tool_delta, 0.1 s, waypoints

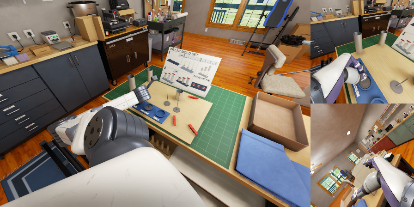R 550 309 -271, 21 -3 98, 96 -18 -21, 96, tips 15 -12 123, 21 106 124, 4 106 125, -13 107 122, -28 104 102. L -51 508 585, 39 84 38, 70 0 -71, 0, tips 15 -39 125, 16 -55 126, 6 -44 68, -10 -42 61, -21 -40 55. Base. Head 65 44. Camera 626, 0 69 72, 100 0 0

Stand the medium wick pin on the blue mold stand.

R500500500 L500500499499500500500t500504500i500496500m500500500r500501501l500500500 B500501500 E498500
